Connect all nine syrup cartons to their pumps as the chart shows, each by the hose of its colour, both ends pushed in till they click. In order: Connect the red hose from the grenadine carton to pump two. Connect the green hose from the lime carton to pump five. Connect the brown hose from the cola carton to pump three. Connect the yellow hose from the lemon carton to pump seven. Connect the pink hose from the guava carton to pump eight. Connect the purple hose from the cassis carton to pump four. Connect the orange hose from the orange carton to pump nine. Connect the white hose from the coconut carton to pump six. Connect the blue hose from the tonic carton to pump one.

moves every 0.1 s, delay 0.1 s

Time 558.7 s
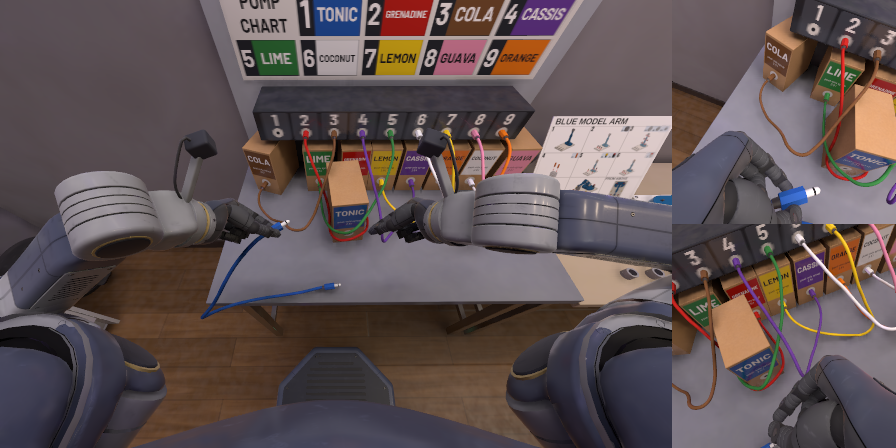C555 R519596310430571507551542575000t516539624i516553625m506543572r490541564l479539557e617557280 L468596309569572508552458426005t515469623i516442625m507455563r490457556l478458551e383590270 E500555

Rt500508497i501492497
Rt502520492i504480491m500500498r500500497l500500498
Rt502518493i503482492m500500497l501500497
Rt501508497i501492497m500500497r500500497
Rt500502499i500498499m500500497r500500497l501500497
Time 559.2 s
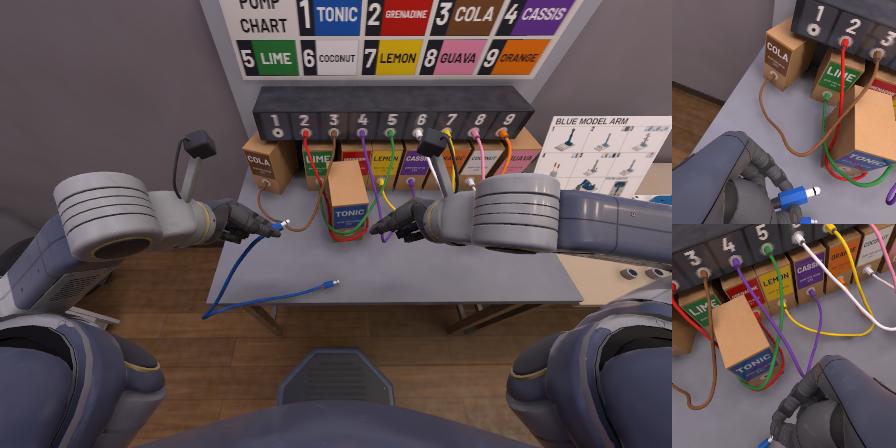C555 R519596310430571507551542575000t515541624i517550625m506543572r490540564l479539557e617557280 L468596309570571508552458426005t515469623i516442625m507455563r490457556l478458551e383590269 E500555

Rm501500497r500500497
Rm501500497l500501498
Rt501503499i501497499m500501498r500501499
Rl500501500
hold
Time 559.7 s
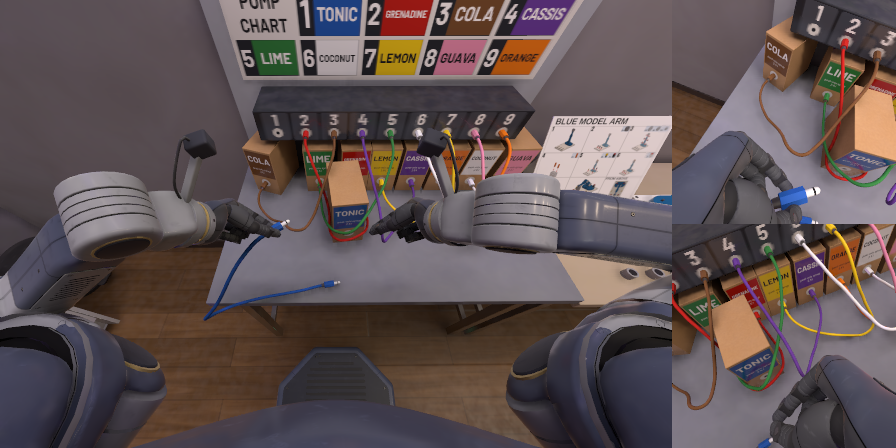C555 R519596310430571507551542575000t514540624i517552625m507543568r490540560l479540554e617557280 L468596309570571508552458426005t515469623i516442625m507455563r490457556l478458551e383590269 E500555

Rm500500501
hold
hold
hold
hold
